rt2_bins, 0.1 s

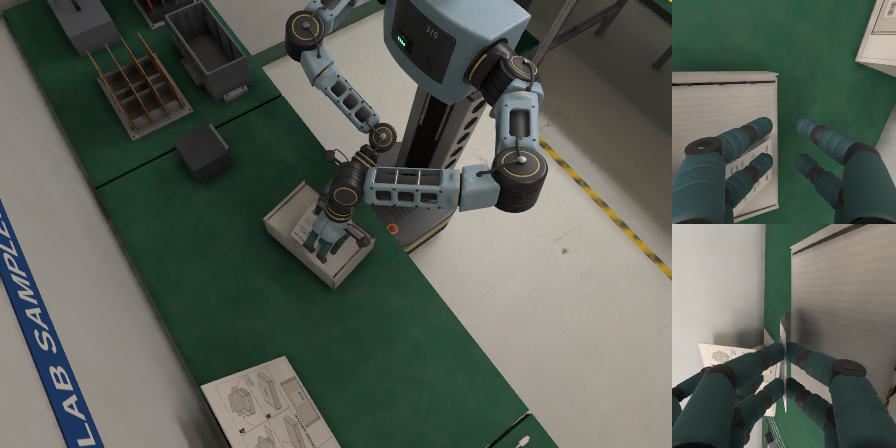R 509 162 141, 88 18 -44, -43 -9 -90, 0, tips 18 -5 129, 19 5 130, -19 5 130, -19 -5 129. L 577 246 161, 33 7 -94, 92 20 33, 19, tips 19 18 131, 19 -18 131, -19 -18 131, -19 18 131. Base. Camera 779 534 1102, -26 -31 -91, -81 59 2

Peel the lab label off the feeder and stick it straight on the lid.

0 126 128 122 128 129 128 255 128 128 128 128 128 128 128 128 128 128 128 128 131 118 121 128 128 128 211 128 128 128 128 128 128 128 128 128 128 128 128 128 128 128
